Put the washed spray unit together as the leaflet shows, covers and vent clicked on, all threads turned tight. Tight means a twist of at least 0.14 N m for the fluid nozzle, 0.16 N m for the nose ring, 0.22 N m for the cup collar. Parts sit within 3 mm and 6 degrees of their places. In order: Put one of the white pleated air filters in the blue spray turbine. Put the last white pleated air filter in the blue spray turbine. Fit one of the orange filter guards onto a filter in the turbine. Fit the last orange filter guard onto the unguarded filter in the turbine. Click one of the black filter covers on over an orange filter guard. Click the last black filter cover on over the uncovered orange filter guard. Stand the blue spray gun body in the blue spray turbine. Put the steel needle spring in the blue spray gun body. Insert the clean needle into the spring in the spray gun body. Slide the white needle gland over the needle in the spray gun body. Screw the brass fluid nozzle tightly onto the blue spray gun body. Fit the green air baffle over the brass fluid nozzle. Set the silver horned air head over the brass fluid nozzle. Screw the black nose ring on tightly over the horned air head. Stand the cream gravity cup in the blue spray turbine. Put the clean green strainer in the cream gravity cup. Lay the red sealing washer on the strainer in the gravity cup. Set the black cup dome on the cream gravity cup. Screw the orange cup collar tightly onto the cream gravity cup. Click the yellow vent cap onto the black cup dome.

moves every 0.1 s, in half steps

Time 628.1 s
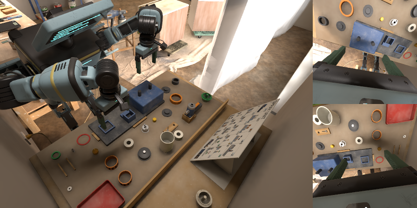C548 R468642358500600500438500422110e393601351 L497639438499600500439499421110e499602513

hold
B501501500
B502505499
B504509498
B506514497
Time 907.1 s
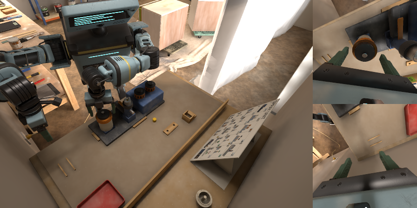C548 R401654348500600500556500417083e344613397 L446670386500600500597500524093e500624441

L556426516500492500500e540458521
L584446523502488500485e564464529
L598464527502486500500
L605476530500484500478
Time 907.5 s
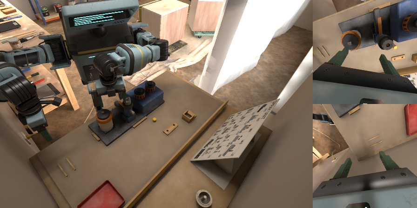C548 R401654348500600500556500417083e344613397 L462657391500600500595500531093e513617447

L605490530500484500500
L605504528500484500483e582504546
L598528527500486500500
L590550524502488500493
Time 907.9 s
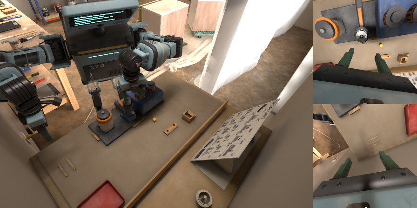C548 R401654348500600500556500417083e344613397 L484658397500600499591500542063e531618457

L581570522502490500500
L572582517500490500493
L562590515500490500500e547544536
L555592514500492500494e538542532
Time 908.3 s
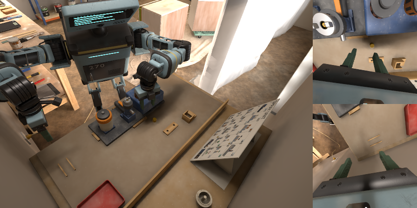C548 R401654348500600500556500417083e344613397 L500675401500600500587500549049e543628465

L545588512500494500500e532540529
L536582510500494500500
L525562506
L515538503500498500500
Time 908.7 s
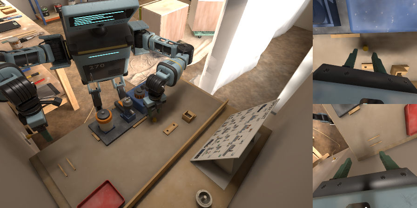C548 R401654348500600500556500417083e344613397 L509692404500600500585500553043e548636470

L507520503
L504508501500500500497
L502502500500500500497
hold
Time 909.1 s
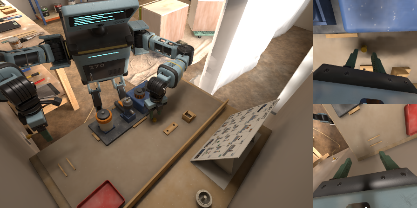C548 R401654348500600500556500417083e344613397 L510695404500600500585500553040e549638471

hold
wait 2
L500512498
L499526496
L497536496
